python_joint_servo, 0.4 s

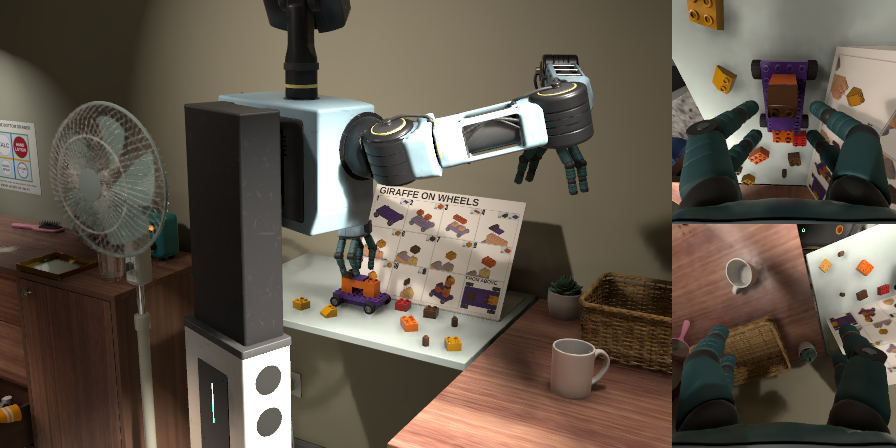R joints 113 52 -99 94 -76 98 132, 491 -256 388, 0 0 -100, 0 100 0, 112, tips 19 -66 131, 19 66 131, -19 66 131, -19 -66 131. L joints 83 62 -115 112 -101 57 70, 401 237 99, 1 -12 -99, 95 30 -3, 52, tips 19 34 131, 19 -34 131, -19 -33 131, -19 35 131. Torso joints 764. Base. Camera -842 -1188 721, 61 75 -26, 77 -64 0
right.servo_j([1.964, 0.914, -1.728, 1.647, -1.321, 1.708, 2.303])
right.gripper.move(0.112)
right.move_thumb(0.019, -0.066, 0.131)
right.move_index(0.019, 0.066, 0.131)
right.move_middle(-0.019, 0.066, 0.131)
right.move_ring(-0.019, -0.066, 0.131)
left.servo_j([1.455, 1.080, -2.004, 1.952, -1.767, 0.997, 1.223])
left.gripper.move(0.052)
left.move_thumb(0.019, 0.034, 0.131)
left.move_index(0.019, -0.034, 0.131)
left.move_middle(-0.019, -0.033, 0.131)
left.move_ring(-0.019, 0.035, 0.131)
torso.move(0.764)
base.move(0.000, 0.000, 0.000)

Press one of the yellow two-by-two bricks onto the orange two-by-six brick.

right.servo_j([1.965, 0.915, -1.728, 1.649, -1.321, 1.708, 2.303])
left.servo_j([1.510, 1.189, -1.980, 2.012, -1.683, 1.058, 0.923])
